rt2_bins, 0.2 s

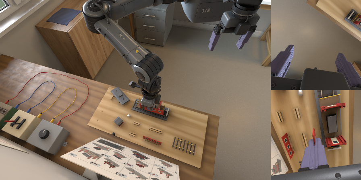R 433 -349 948, 1 0 -100, -93 37 -1, 2. L 316 -55 1201, 0 0 -100, 0 -100 0, 94. Base. Camera 773 -367 1611, -56 -7 -83, 1 100 -9

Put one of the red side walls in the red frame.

0 110 126 128 128 128 129 255 128 128 128 128 128 128 0 128 128 128
